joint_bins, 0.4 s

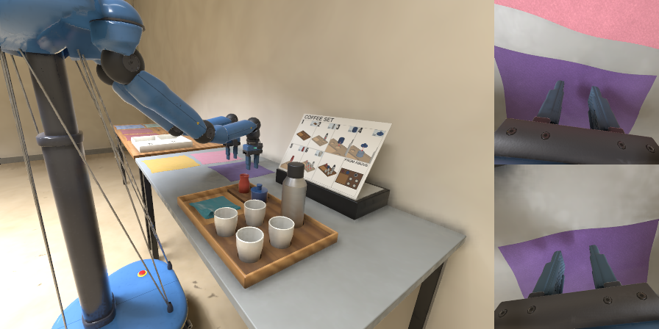R joints -16 45 52 0 -97 -75, 659 -53 852, 0 -1 -100, -100 0 0, 40. L joints -5 40 61 0 -101 -86, 658 169 852, 0 0 -100, 100 0 0, 39. Torso joints 642. Base. Camera -16 -1034 1233, 52 80 -30, 84 -54 2

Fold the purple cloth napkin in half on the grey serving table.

128 130 107 128 145 126 108 128 128 113 128 143 128 105 128 128 128 128
